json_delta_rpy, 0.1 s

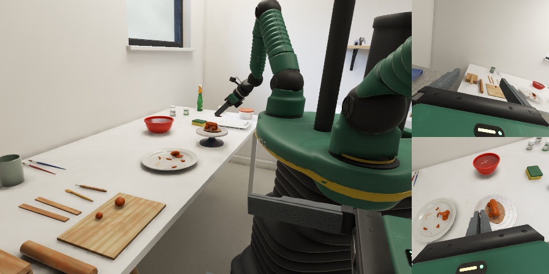R 206 -640 190, 59 -38 -72, -55 -84 0, 5. L 405 459 323, 82 -56 -7, -56 -83 7, 110. Base. Camera 477 659 496, -15 -94 -31, -99 15 2

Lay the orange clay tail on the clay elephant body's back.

{"right": {"position": {"x": -8.8, "y": -8.5, "z": -3.7}, "rotation": {"roll": 0.1, "pitch": -0.1, "yaw": -1.0}, "grip": 0.06}}
